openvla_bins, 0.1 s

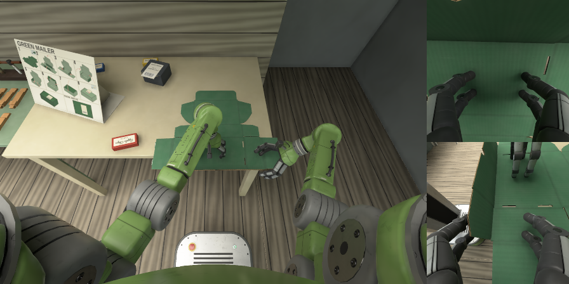R 201 89 787, -71 43 56, -6 -83 56, 90, tips 18 -53 146, 18 53 147, -18 53 147, -18 -53 147. L -15 46 830, 1 52 86, -100 1 0, 80, tips 19 48 146, 18 -48 147, -18 -48 146, -18 48 147. Base. Head 0 59. Camera 1554, 0 -51 -86

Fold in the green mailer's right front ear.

128 128 128 128 128 128 183 128 128 128 128 128 128 128 128 128 128 128 128 128 129 130 129 128 128 162 128 128 128 128 128 128 128 128 128 128 128 128 128 128 128 128 128
